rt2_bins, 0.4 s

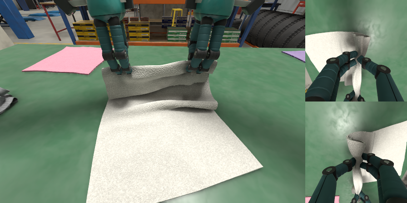R 449 -95 913, -7 8 -99, -100 -2 7, 0, tips 0 -5 141, 12 13 144, -12 11 143. L 441 66 914, -8 -8 -99, 100 -1 -7, 0, tips 0 11 146, 12 -4 147, -12 -5 147. Base. Head 0 43. Camera 191 0 1038, 73 0 -68, 0 -100 0

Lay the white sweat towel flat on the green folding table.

0 151 128 115 127 149 128 254 128 128 128 128 128 128 128 128 128 151 128 115 128 149 128 255 128 128 128 128 128 128 128 128 128 128 128 128 128 128
